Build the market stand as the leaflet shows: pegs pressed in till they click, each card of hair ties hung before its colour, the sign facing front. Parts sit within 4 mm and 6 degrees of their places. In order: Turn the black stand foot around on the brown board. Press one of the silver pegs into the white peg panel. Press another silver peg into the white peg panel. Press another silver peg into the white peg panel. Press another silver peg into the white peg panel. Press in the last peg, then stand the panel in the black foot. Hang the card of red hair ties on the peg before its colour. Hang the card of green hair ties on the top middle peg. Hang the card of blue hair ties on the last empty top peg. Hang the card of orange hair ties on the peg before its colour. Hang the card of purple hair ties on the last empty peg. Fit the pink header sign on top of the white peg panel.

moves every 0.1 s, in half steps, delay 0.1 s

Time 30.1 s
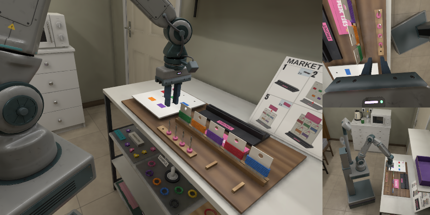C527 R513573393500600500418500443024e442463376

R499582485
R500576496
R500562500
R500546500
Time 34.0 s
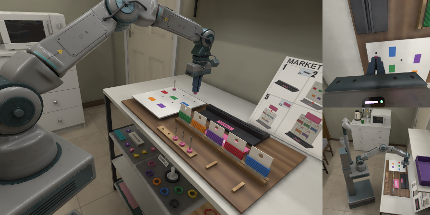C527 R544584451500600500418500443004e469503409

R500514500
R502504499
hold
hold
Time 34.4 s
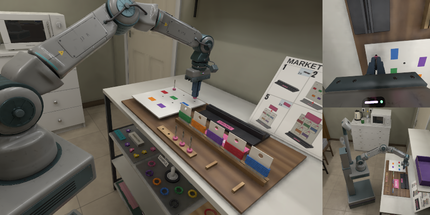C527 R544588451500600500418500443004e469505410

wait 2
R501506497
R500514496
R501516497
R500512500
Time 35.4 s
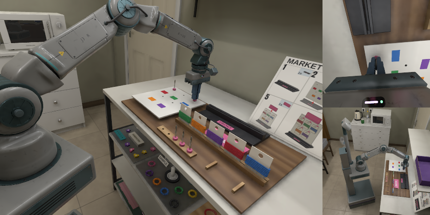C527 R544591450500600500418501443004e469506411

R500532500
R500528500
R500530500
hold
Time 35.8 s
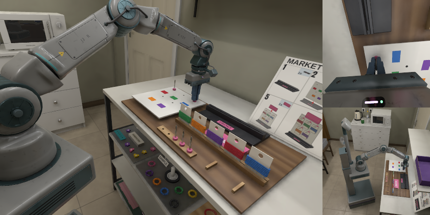C527 R544593450501600500418501443005e470507411

hold
R500514500
R500502500
R500498500
R500498500500500500519
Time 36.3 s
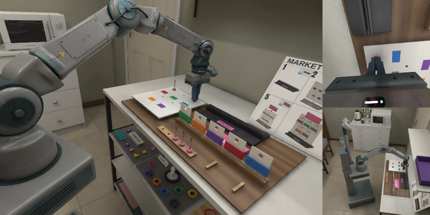C527 R544593450500600500418500443005e470507411

hold
hold
hold
R500494500
R500468500
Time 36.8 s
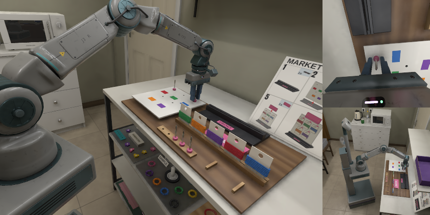C527 R544592450500600500418500443024e470506411

R499436498
R496412491
R492406479
R482426451
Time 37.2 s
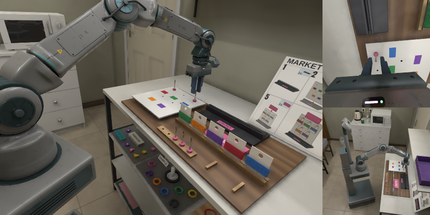C527 R544581449500600500418500443024e468501408

R472456420
R463482402
R461496399
R462504396
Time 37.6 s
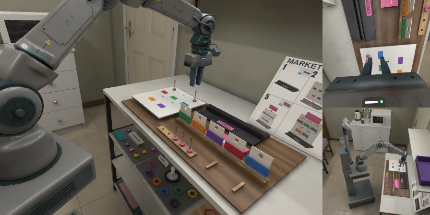C527 R538570435500600500418500443024e460486400

R462504396
R462504396
R463504398
R463504398
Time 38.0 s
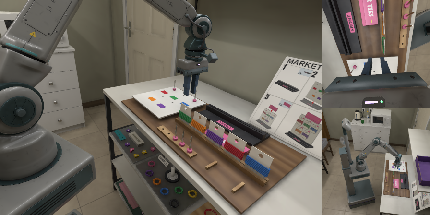C527 R530570412500600500418501443024e453474389

R462506396e474464452
R463508398
R465516406
R474542428
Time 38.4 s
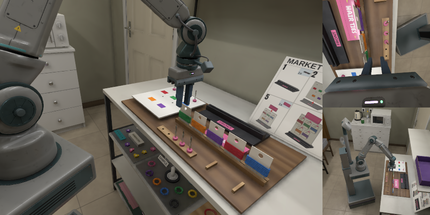C527 R521571391500600500418500443024e447466379

R485570456
R495582480
R499578494
R500564500
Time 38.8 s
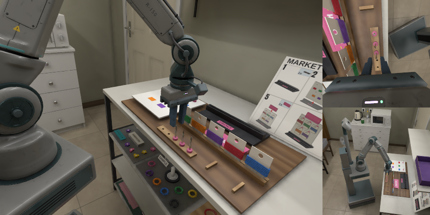C527 R517584380500600500418500443024e451467377

R501548502
R500526500
hold
R498500501
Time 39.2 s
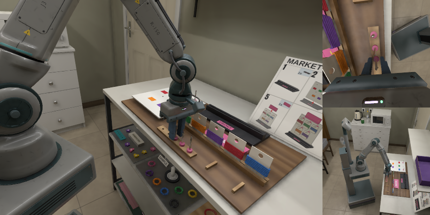C527 R517595379500600500418500443024e457471381

hold
hold
hold
R500500500500500500476
hold
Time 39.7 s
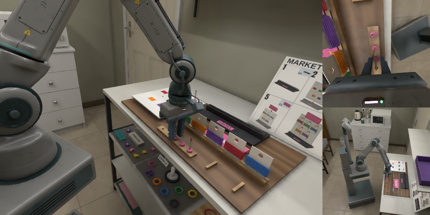C527 R517595380500600500418500443024e457471381

hold
hold
R500488500
R500468500
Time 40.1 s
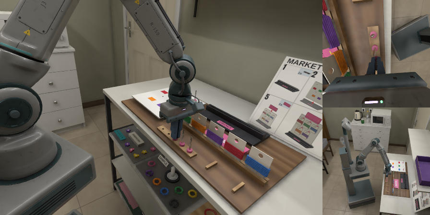C527 R517595380500600500418500443004e457471381

R500442500
R500420500
R498410510
R496410524
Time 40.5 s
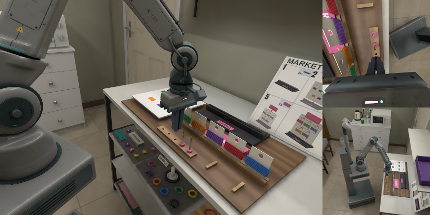C527 R517584380500600500418500443004e451466377

R494428550
R489458577
R486484598
R485496605
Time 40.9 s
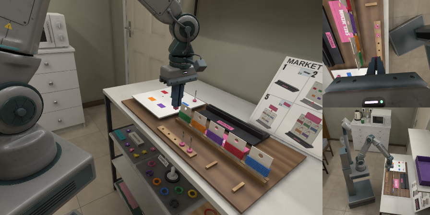C527 R516568390500600500418500443004e442463375

R486500603
R486502603
R486502603
R486502603
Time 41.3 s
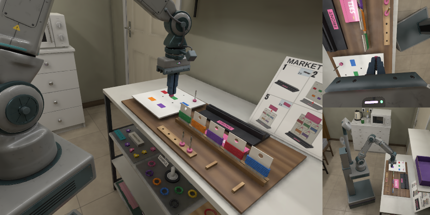C527 R513568412500600500418500443004e441466384

R486502603
R486502603
R486502603
R485500601
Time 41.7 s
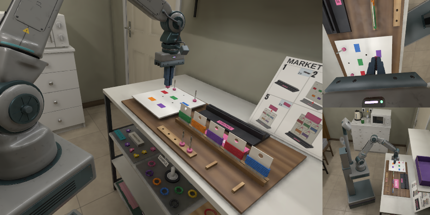C527 R511569434500600500418500443004e441472395

R485510597
R488528588
R493552566
R497572535
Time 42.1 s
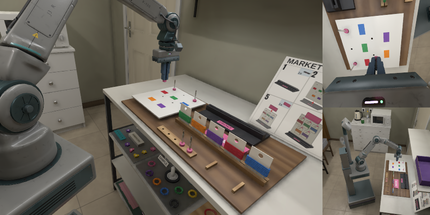C527 R508571455500600500418500443004e442481405

R499574512
R500558500e503524521
R499538498
R500522500
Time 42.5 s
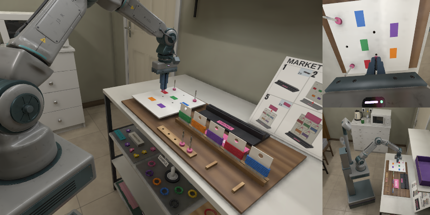C527 R507586460500600500418500443004e444488412

R502510499
hold
hold
hold
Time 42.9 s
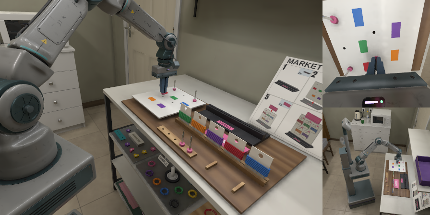C527 R507589460500600500418500443004e444489413

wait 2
R500504500500502500500
R500508500
R500510500
R500510500
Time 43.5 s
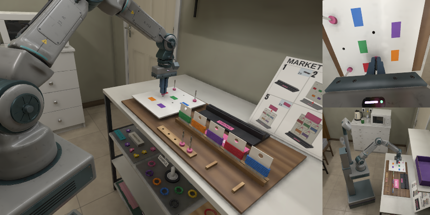C527 R507590460500600500417500444004e444490413

R500512500
R500518500
R500524500
R500530500
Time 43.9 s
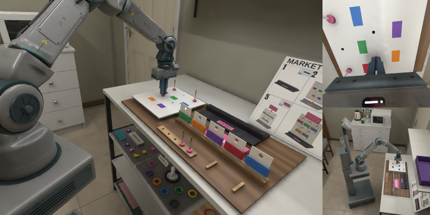C527 R507592460500600500417501444004e444491414

R500530500
R500526500
hold
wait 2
R500512500
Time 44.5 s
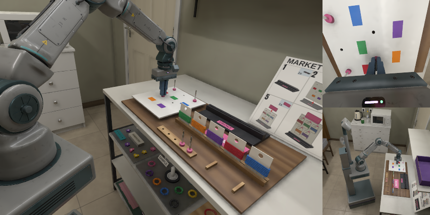C527 R507592460500600500417500444004e445491414

R500500500
R500498500
R500498500500500500520
hold
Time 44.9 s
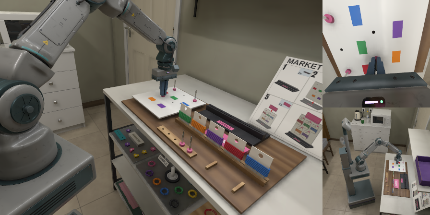C527 R507592460500600500417500444004e445491414

hold
hold
R500494500
R499468498
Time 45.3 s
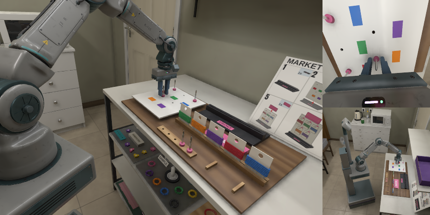C527 R507592460500600500417500444024e445491414

R499436498
R500410491
R505404478
R511428445
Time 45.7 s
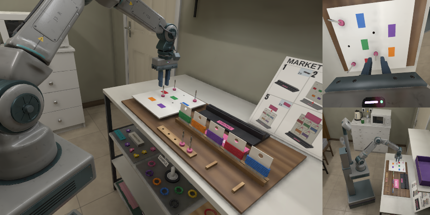C527 R507578459500600500417500444024e443486410

R517458413
R520484396
R519498390
R519504390
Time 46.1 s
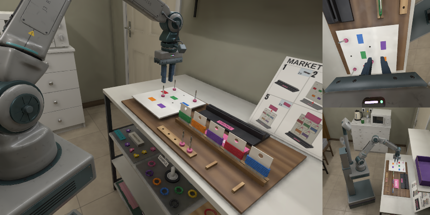C527 R511569440500600500417500444024e441476399

R522504391
R520504392
R520504392
R519502390
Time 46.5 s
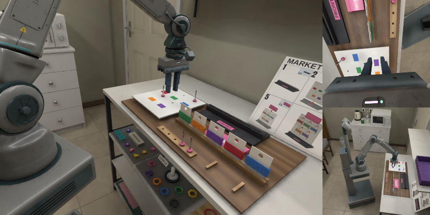C527 R515570417500600500417500444024e443469389

R519502390500498500500
R520504392
R522504391
R520508392
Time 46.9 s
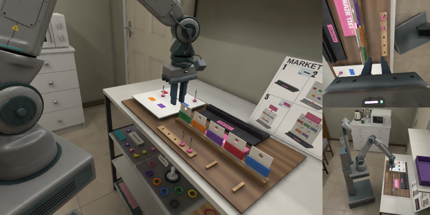C527 R519571390500600501418500443024e446465377

R519516399
R515542426
R510568453
R505582478
